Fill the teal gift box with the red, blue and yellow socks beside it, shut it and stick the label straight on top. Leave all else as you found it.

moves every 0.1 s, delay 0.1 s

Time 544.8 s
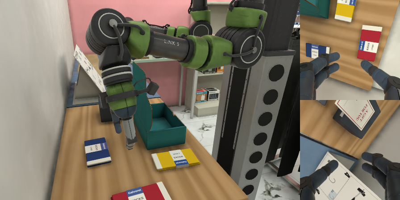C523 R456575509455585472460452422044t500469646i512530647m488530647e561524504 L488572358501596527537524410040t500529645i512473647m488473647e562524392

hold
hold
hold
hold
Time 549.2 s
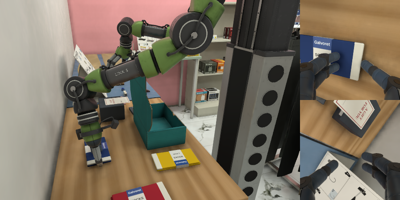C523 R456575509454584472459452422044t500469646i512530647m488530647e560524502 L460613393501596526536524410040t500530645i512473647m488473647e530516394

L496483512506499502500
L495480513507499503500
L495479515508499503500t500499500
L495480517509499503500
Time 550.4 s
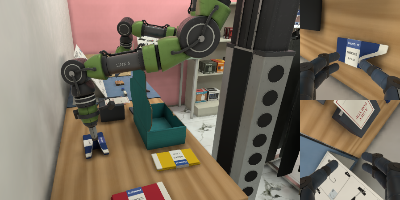C523 R456575509454584472459452422044t500469646i512530647m488530647e560524502 L453599410491586551535551421036t500525644i512473647m488473647e535518395

L499516507496501498500t500504501
L500515501487502495500
L502515497479503492500
L504515495475503491500
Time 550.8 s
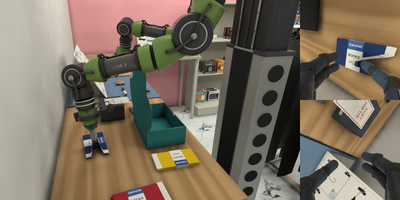C523 R456575509454584472459452422044t500469646i512530647m488530647e560524502 L452605413493588547536546418039t500529645i512473647m488473647e531517396

L503512495476503492500
L503509496480502494500
L502505497487501496500
hold
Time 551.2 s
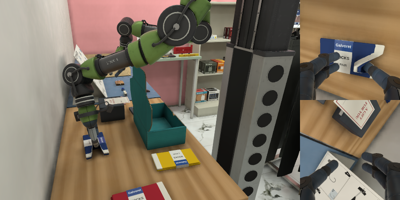C523 R456575509454584472459452422044t500469646i512530647m488530647e560524502 L453609411502597524536521409040t500529645i512473647m488473647e522512402

hold
hold
hold
hold
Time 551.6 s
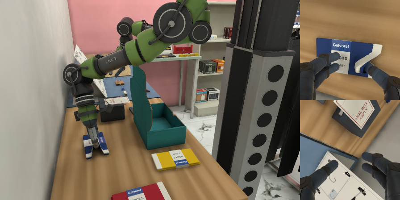C523 R456575509454584472459452422044t500469646i512530647m488530647e560524502 L453609410503598520536517408040t500529645i512473647m488473647e520510403

hold
Lt500496500i500504500m500504500
L502500499t500495500i500505500m500505500
L502500498499500500500t500495500i500505500m500505500
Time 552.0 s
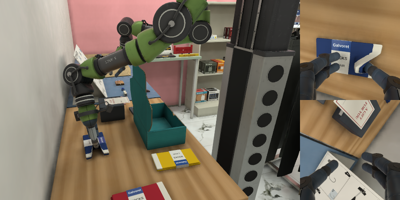C523 R456575509454584472459452422044t500469646i512530647m488530647e560524502 L453609411503598520536517408036t500527645i512474647m488474647e520510403

L502500497t500495500i500505500m500505500
L502500497t500495500i500505500m500505500
L502500497499500499500t500495500i500505500m500505500
L503500496t500495500i500505500m500505500
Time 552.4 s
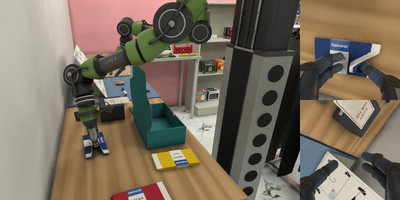C523 R456575509454584472459452422044t500469646i512530647m488530647e560524502 L453610410504598519536516408024t500521645i512480647m488480647e520510403

L502500496t500495500i500505500m500505500
L503500496499501500500t500495500i500505500m500505500
L503500496498501500500t500495500i500505500m500505500
Lt500495500i500505500m500505500
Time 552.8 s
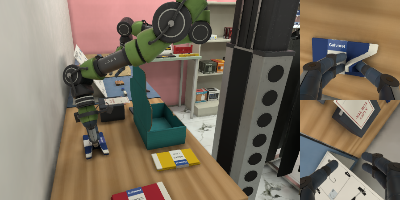C523 R456575509454584472459452422044t500469646i512530647m488530647e560524502 L454610409505598518536515408012t500515646i512486647m488486647e519510403

L502497498t500499500i500501500m500505500
L502488498499500501500t500497499i500502499m500502499
L501477499499500503500t500493497i500505498m500504498
L502461499498500505500t500488495i500508497m500507497
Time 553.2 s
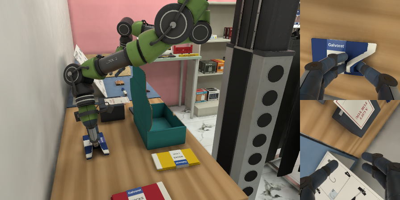C523 R456575509454584472459452422044t500469646i512530647m488530647e560524502 L454608408504599516535514407010t500514646i512487647m488488647e521511403

L502449500498500507500i500508497m500508497
L503437500497500510500i500509497
L503432500496500512500m500509497
L503437500496500512500
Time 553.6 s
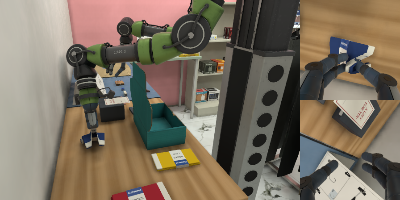C523 R456575509454584472459452422044t500469646i512530647m488530647e560524502 L454592408496599514534514407008t500513645i512488647m488488647e532517401

L502449500497500510500
L502468500
L501483500
hold
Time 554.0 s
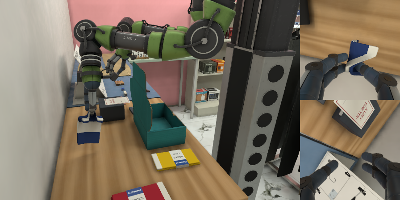C523 R456575509454584472459452422044t500469646i512530647m488530647e560524502 L454577408486598511533515407008t500513645i512488647m488488647e541520401

hold
hold
hold
R507500497501497500500 L508498493499499502500
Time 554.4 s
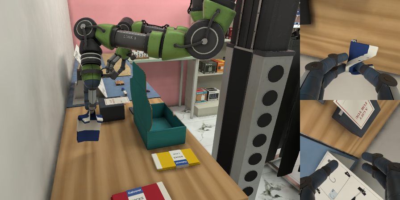C523 R456575509454584472459452422044t500469646i512530647m488530647e560524502 L454576408485598511533515407008t500513645i512488647m488488647e541520401

R512502493503495500500 L516497485497498503500
R520504489505491500500 L532494471495497505500
R526505487506489501500 L546492460494496507500
R535506484507485501500 L560490454493496508500
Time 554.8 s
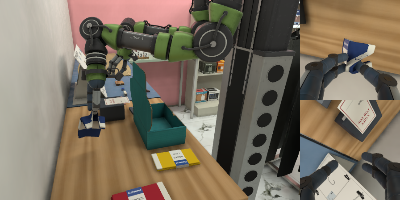C523 R459576507456585472464455418044t500469646i512530647m488530647e563524502 L459575402482598507534513407008t500513645i512488647m488488647e547522399

R541508482508482501500 L569488452493496509500
R547509481509480500500 L576487457493497509500
R550510482509478500500 L580486464495497509500
R552509484508477501500 L583485475497498509500
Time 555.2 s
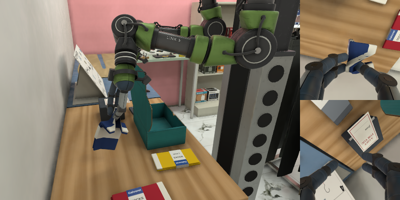C523 R472579501461588472481463409044t500469646i512530647m488530647e575521503 L481572387472596500537510407008t500513645i512488647m488488647e571525394

R553509486507477501500 L584483486499498509500
R553508488506478502500 L582480502501499509500
R552508490506478502500 L577478515503500510500
R546507492505480502500 L565477528505500509500
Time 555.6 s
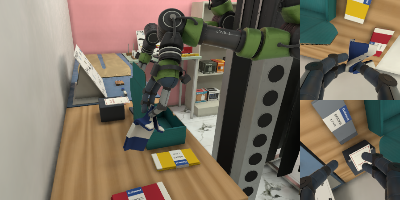C523 R489582497468590470505470405044t500469646i512530647m488530647e590515509 L507566383462593498537513408008t500513645i512488647m488488647e603519391

R540506494504483502500 L551478534506501508500
R531504495503487502500 L534483531506501506500
R524504496502490501500 L521489524505501504500
R514503497501493500500 L510494514
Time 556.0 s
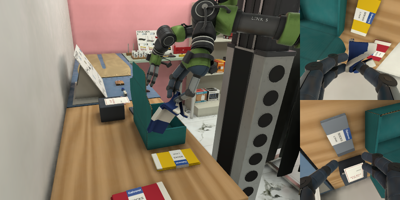C523 R502584495471591469523475406044t500469646i512530647m488530647e601508517 L523560393454589504535522409008t500513645i512488647m488488647e620508374

R507502499 L503497508
hold
hold
hold
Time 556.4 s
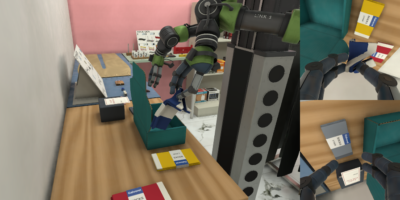C523 R505584494473591468527476407044t500469646i512530647m488530647e603505520 L524559396453588506534524409008t500513645i512488647m488488647e620506367

hold
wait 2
R498500500 L499501500
hold
hold
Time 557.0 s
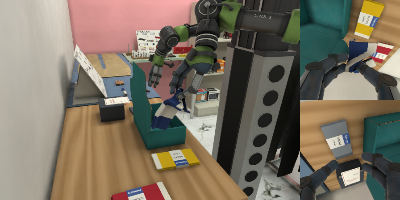C523 R505584494473591468527476407044t500469646i512530647m488530647e603505520 L524559396453588506534524409008t500513645i512488647m488488647e620506367

hold
hold
B497497497
B488489490
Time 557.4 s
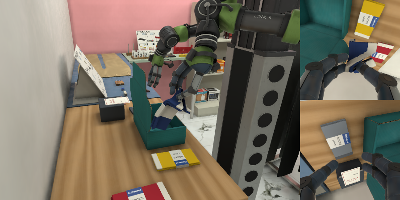C523 R504584494473591468527476407044t500469646i512530647m488530647e603505520 L524559396453588506534524409008t500513645i512488647m488488647e620506367

Lm500509496 B477479481
B471473476
R505500506499500501500 B473474477
L503498505 B482483485
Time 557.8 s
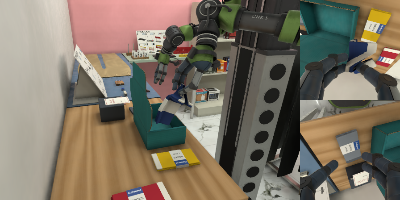C523 R514584508471591470522476406044t500469646i512530647m488530647e613505527 L529559409454588508529524407007t500513645i512488647m488489647e621506373

B493490490
B499485484
B500471470
B499459457
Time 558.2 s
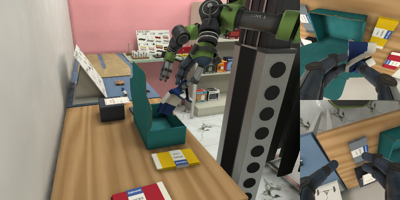C523 R519584518469591472518476405044t500469646i512530647m488530647e619506535 L529559419454588511525524406007t500513645i512488647m488489647e622506381

B498454452
B497456456
B497466467
B498484484
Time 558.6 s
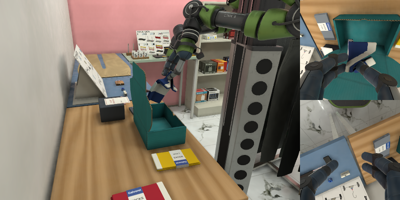C523 R525585548466591475505475403044t500469646i512530647m488530647e627505546 L522559448456588516512523404007t500513645i512488647m488489647e608507394

hold
hold
hold
hold
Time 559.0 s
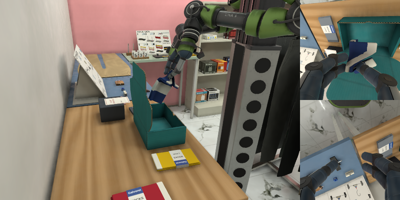C523 R527584548465591476504476403044t500469646i512530647m488530647e629505553 L523559448456588517511524404007t500513645i512488647m488489647e609505399

hold
hold
hold
hold
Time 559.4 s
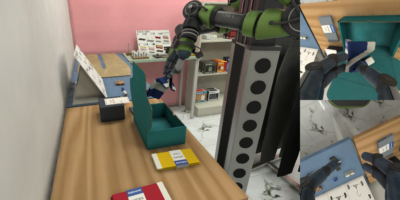C523 R527584549466591476504475403044t500469646i512530647m488530647e629505550 L522559450456588517511524403007t500513645i512488647m488489647e606506397

hold
hold
hold
hold
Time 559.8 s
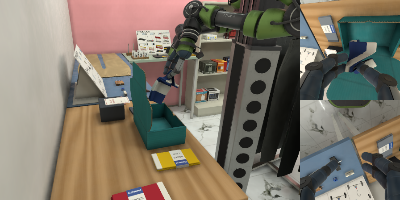C523 R527584549466591476504476403044t500469646i512530647m488530647e629505550 L522559449456588517511524404007t500513645i512488647m488489647e607506398

hold
L495503506500500498500
L490508510501500496500
L481519516502500493500
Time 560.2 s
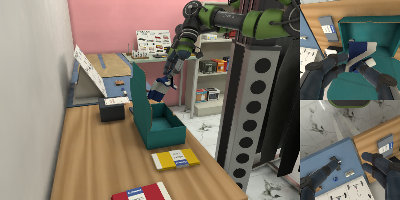C523 R527584549466591476504476403044t500469646i512530647m488530647e629505550 L522559450457589517511524404007t500513645i512488647m488489647e607506398

L474529519503500490500
L471541517504500488500
L472549511504500488500
L477552501503500489500
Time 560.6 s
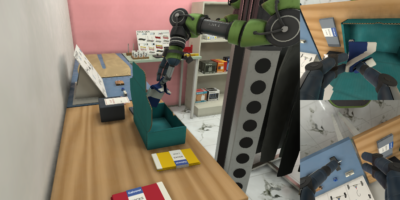C523 R527584549466591476504476403044t500469646i512530647m488530647e629505551 L514569455467592520514526404007t500513645i512488647m488489647e602514410

L483550492503500491500
L491542481502500493500
L498534473502500495500
L503528468501500496500
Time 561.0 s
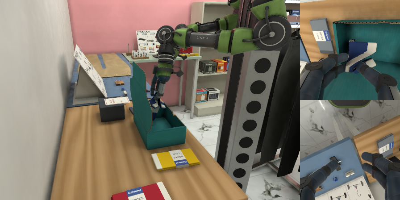C523 R527584549466591476504476403044t500469646i512530647m488530647e629505551 L509585453476594523516527405007t500513645i512488647m488489647e598518422

L506526466501500497500
L507527467501499497500
L506528468501499496500
L505530472501499496500
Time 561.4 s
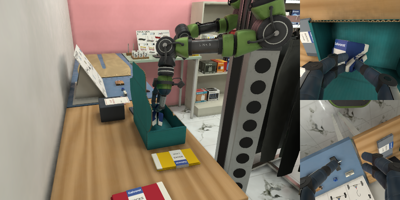C523 R527584549466591476504476403044t500469646i512530647m488530647e629505550 L511594442480595525518528406008t500513645i512488647m488489647e601518429

L504531476501500496500
L502530482500500496500
L501528486500500496500
L500523491500500497500
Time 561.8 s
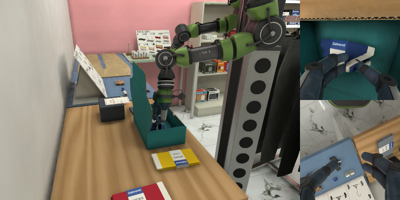C523 R527584549466591476504476403044t500469646i512530647m488530647e629505550 L512603435485595526519529406007t500513645i512488647m488489646e600519436

L500517495
L500510498500500499500
hold
hold
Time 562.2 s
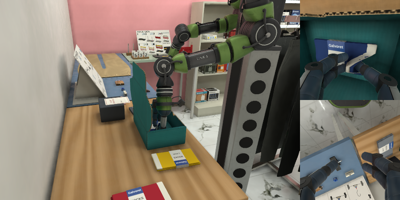C523 R527584549466591476504476403044t500469646i512530647m488530647e629505550 L512609433487596526520529406007t500513645i512488647m488489646e596520437

hold
hold
Lt500495498i500505498m500505498
L500499500t500501500i500501500m500501500
Lt500501500i500498500m500498500
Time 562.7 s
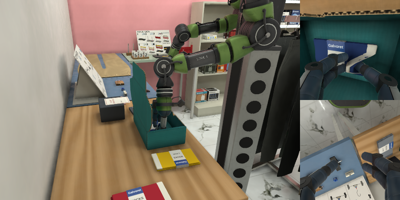C523 R527584549466591476504476403044t500469646i512530647m488530647e629505550 L512609433487596526520528406008t500514645i512488647m488489646e596520437

Lt500502500i500497500m500497500
Lt500503500i500496500m500496500
Lt500508500i500492500m500492500
Lt500513500i500487500m500486500
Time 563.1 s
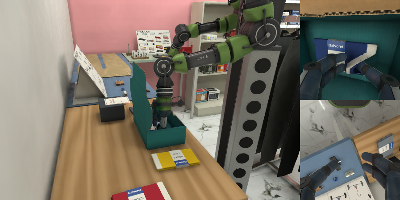C523 R527584549466591476504476403044t500469646i512530647m488530647e629505550 L512609433487596526520528406015t500517646i512484647m488485647e596520437

hold
hold
hold
hold
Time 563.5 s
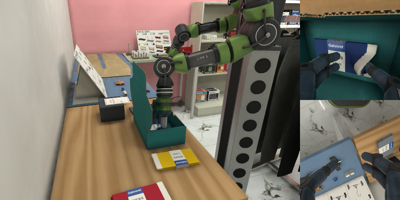C523 R527584549466591476504476403044t500469646i512530647m488530647e629505550 L512609433487596526520528406039t500529646i512473647m488473647e596520437

hold
L500497499
L501491499500500501500
L502480499499500503500
L504468498499500504500
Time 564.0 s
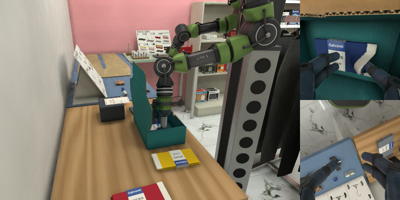C523 R527584549466591476504476403044t500469646i512530647m488530647e629505550 L512608433487596526520529406040t500529646i512472647m488472647e597520438

L506459496497497504500
L505455492496494502500
L504458486495487497500
L502465478494481490500
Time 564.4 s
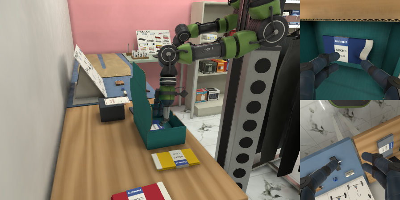C523 R527584549466591476504476403044t500469646i512530647m488530647e629505550 L513597432482596523521527406040t500529646i512472647m488472647e603518438

L503474469493474485500
L507482461491470483500
L513488451491467484500
L520494442490466486500
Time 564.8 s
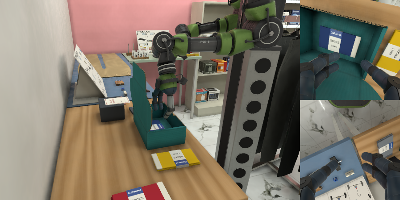C523 R527584549466591476504476403044t500469646i512530647m488530647e629505550 L515587423490599513546516413040t500529646i512472647m488472647e597520440

L525500434491464490500
L528505428491463494500
L527509425492463498500
L524512425493463502500
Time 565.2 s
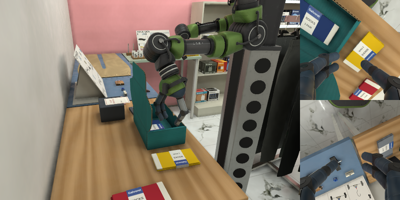C523 R527584549466591476504476403044t500469646i512530647m488530647e629505550 L521586403499600501577502436040t500529646i512472647m488472647e588522445

L516515428494462505500
L508517432496462508500
L498517438498462510500
L489517445500463512500
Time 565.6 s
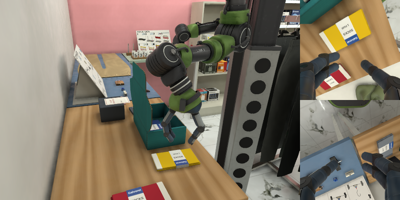C523 R527584549466591476504475403044t500469646i512530647m488530647e629505550 L527590380495600495596503472040t500529646i512472647m488472647e576524446

L481516452502464513500
L475515459503466513500
L474512468504471512500
L478509477504478509500
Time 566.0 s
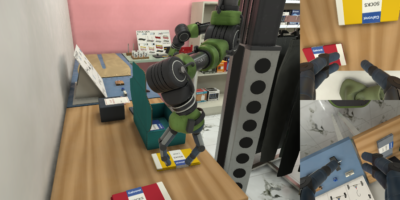C523 R527584549466591476504476403044t500469646i512530647m488530647e629505550 L522596364484598492598516512040t500529646i512472647m488472647e564525434

L485505486503485506500
L492502493
hold
L499499500500499501500
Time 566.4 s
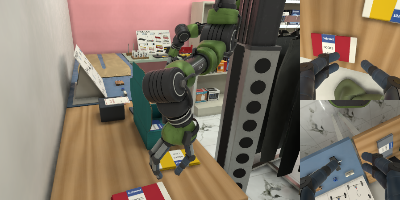C523 R527584549466591476504476403044t500469646i512530647m488530647e629505550 L515598358478597492592523532040t500529646i512472647m488472647e559524427

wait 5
L501499501
hold
hold
hold
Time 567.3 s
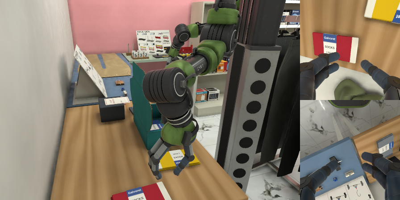C523 R527584549466591476504476403044t500469646i512530647m488530647e629505550 L515598358477597492591524533040t500529646i512472647m488472647e559524427

L501509501
L501520501
L502534501
L501540501
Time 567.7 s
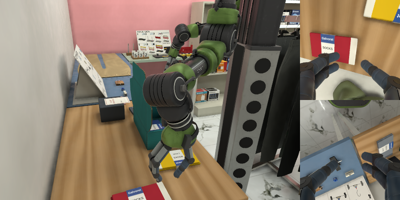C523 R527584549466591476504476403044t500469646i512530647m488530647e629505550 L515602358477597492591524533040t500529646i512472647m488472647e559524426

L499536501
L495526499
L490515497
L487506496
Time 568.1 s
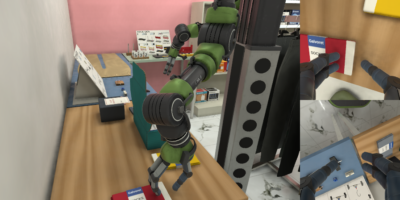C523 R527584549466591476504476403044t500469646i512530647m488530647e629505550 L515613358477597492591524533040t500529646i512472647m488472647e557524423

L486500495499500501500
L486497496499500502500
L487492496499500503500
L488487496498500505500
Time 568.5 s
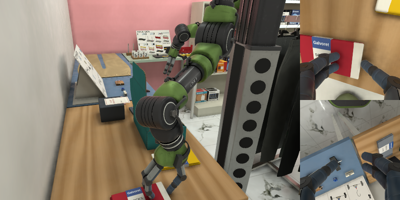C523 R527584549466591476504476403044t500469646i512530647m488530647e629505550 L510613356477597492591525533040t500529646i512472647m488472647e554523420

L487483495498500506500
L487480495497500507500
L485479495497500508500
L483480495497500508500
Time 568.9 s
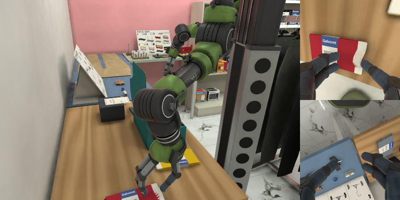C523 R527584549466591476504476403044t500469646i512530647m488530647e629505550 L506608354470595489589531532040t500529646i512472647m488472647e555523421

L481482494497500509500
L480483493497500509500
L479486492497500510500
L478488492496500511500
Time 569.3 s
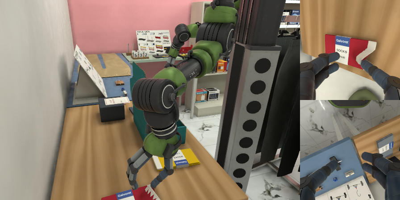C523 R527584549466591476504476403044t500469646i512530647m488530647e629505550 L500602352462591486586541531040t500529646i512472647m488472647e555523422

L477492492496500511500
L477497492496500511500
L480505493497500508500
L486512495
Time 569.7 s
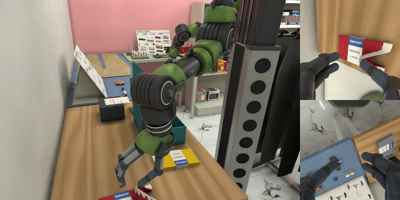C523 R527584549466591476504476403044t500469646i512530647m488530647e629505550 L492599350452586483581551529037t500526645i512472647m488472647e555523422

L493515498502500495500
L499515500505500487500
L503515501508500479500
L506515502509500475500
